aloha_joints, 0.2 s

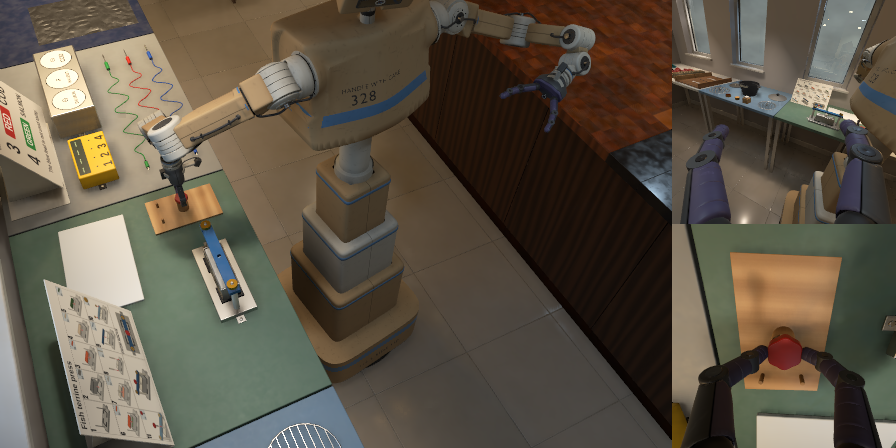R joints -35 66 -117 81 61 -16 95, -241 -501 63, 0 0 -100, 98 -19 0, 35, tips 0 -25 146, 0 26 146. L joints 16 63 8 96 -78 51 137, 347 301 449, 17 -98 -14, -96 -20 19, 126, tips 0 75 146, 0 -74 147. Torso joints 723. Base. Camera 1051 -881 1528, -49 38 -78, 59 81 3
[0.271, 1.100, 0.136, 1.668, -1.370, 0.894, 2.385, 1.00, 0.000, 0.075, 0.146, 0.000, -0.074, 0.147, -0.603, 1.147, -2.038, 1.412, 1.072, -0.275, 1.657, 0.28, 0.000, -0.025, 0.146, 0.000, 0.026, 0.146, 0.723, 0.000, 0.000, 0.000]

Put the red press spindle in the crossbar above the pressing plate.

[0.271, 1.100, 0.136, 1.668, -1.370, 0.894, 2.385, 1.00, 0.000, 0.075, 0.146, 0.000, -0.074, 0.147, -0.603, 1.150, -2.038, 1.418, 1.075, -0.275, 1.654, 0.16, 0.000, -0.009, 0.141, 0.000, 0.002, 0.138, 0.723, 0.000, 0.000, 0.000]
